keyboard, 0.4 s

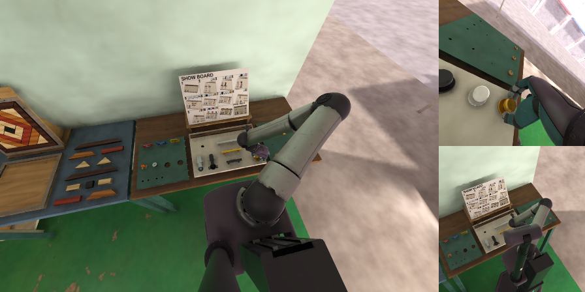R 236 824 405, 0 100 0, 100 0 3, 36, tips 15 21 124, 24 72 126, 6 73 125, -10 41 66, -22 39 59. Base. Head -12 60. Camera 1752, 0 87 50, 100 0 0

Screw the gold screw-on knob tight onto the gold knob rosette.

> x9 thumb 0 5 0 index 0 -6 -1 middle 0 -5 0
